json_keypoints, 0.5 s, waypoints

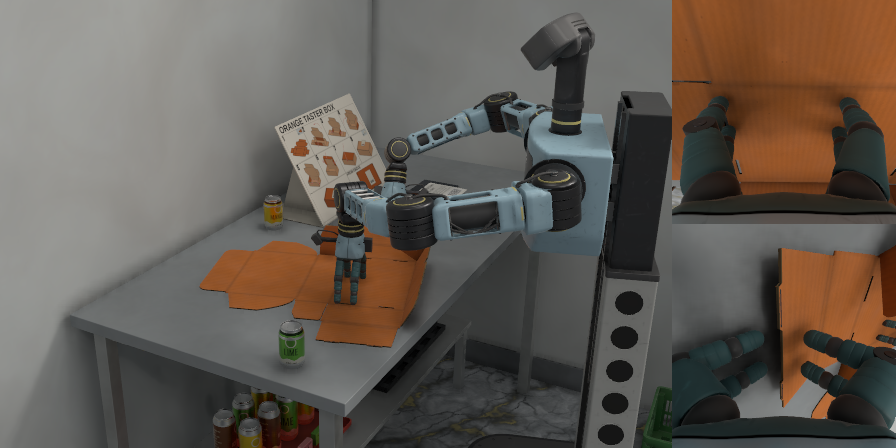R 455 -277 13, 0 48 -88, -1 88 48, 34, tips 19 -25 110, 19 25 109, -19 25 109, -19 -25 110. L 500 53 14, 1 0 -100, 1 -100 0, 112, tips 19 66 131, 19 -66 131, -19 -66 131, -19 66 131. Base. Camera 163 1829 922, 19 -90 -38, -98 -20 0
{"right": {"points": [455.1, -334.8, 117.8, 455.1, -300.3, -0.3, 454.5, -253.2, 25.7], "thumb": [18.6, -25.0, 109.8], "index": [18.6, 24.9, 109.4], "middle": [-18.6, 24.8, 109.1], "ring": [-18.6, -25.1, 110.0]}, "left": {"points": [499.2, 53.1, 134.4, 501.0, -12.6, 14.3, 499.2, 119.1, 14.5], "thumb": [18.6, 66.2, 131.1], "index": [18.6, -66.0, 131.4], "middle": [-18.6, -66.0, 131.2], "ring": [-18.6, 66.0, 131.0]}, "base": [0.0, 0.0, 0.000]}

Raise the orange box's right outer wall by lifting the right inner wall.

{"right": {"points": [455.9, -307.8, 123.8, 455.1, -271.0, 6.4, 454.6, -224.0, 33.8], "thumb": [18.5, -25.1, 110.4], "index": [18.6, 25.1, 108.8], "middle": [-18.6, 25.1, 109.2]}, "left": {"points": [499.3, 54.0, 123.4, 500.5, -6.9, 3.5, 499.0, 114.2, 3.2], "thumb": [18.5, 63.8, 132.1], "index": [18.6, -60.6, 133.0], "middle": [-18.6, -56.7, 134.1], "ring": [-18.6, 60.7, 133.0]}}
